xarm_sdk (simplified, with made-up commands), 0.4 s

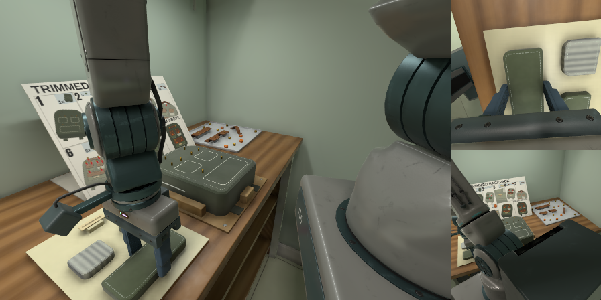R 405 11 26, 0 0 -100, 96 -29 -1, 57. Base. Camera 239 214 324, 19 -90 -40, -98 -22 3
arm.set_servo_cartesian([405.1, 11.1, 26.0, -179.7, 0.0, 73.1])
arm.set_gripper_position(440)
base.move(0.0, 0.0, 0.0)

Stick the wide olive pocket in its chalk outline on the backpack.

arm.set_servo_cartesian([404.2, 6.1, 51.2, -179.8, 0.0, 73.1])
arm.set_gripper_position(355)
